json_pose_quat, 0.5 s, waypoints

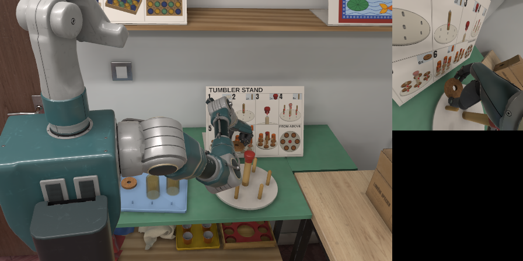R 573 -527 1011, -3 0 -100, 29 -96 -1, 50, tips 15 12 124, 24 76 125, 6 78 125, -10 42 56, -22 42 51. Base. Camera -535 -111 1867, 81 -18 -56, -19 -98 4
{"arm": {"position": [0.573, -0.527, 1.011], "rotation": [0.002, -0.989, -0.147, 0.013], "gripper": 0.050, "thumb": [0.015, 0.012, 0.124], "index": [0.024, 0.076, 0.125], "middle": [0.006, 0.078, 0.125], "ring": [-0.010, 0.042, 0.056], "little": [-0.022, 0.042, 0.051]}, "base": [0.000, 0.000, 0.000]}

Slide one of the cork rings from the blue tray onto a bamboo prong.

{"arm": {"position": [0.522, -0.576, 1.019], "rotation": [0.001, -0.989, 0.147, 0.014], "gripper": 0.035, "thumb": [0.016, 0.026, 0.123], "index": [0.023, 0.069, 0.124], "middle": [0.006, 0.072, 0.124], "ring": [-0.010, 0.041, 0.057]}}
